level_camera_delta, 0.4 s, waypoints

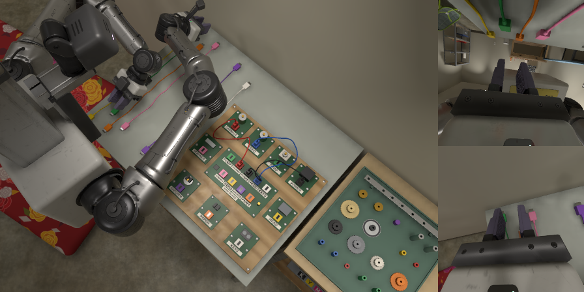R -45 1094 858, 61 58 53, 66 0 -75, 27. L -322 1104 558, -64 53 -56, 66 0 -75, 25. Base. Camera 1185, 1 94 35, 100 -1 0

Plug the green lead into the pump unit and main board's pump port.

R488532532515480487500 L482525511491487509500 B500500500
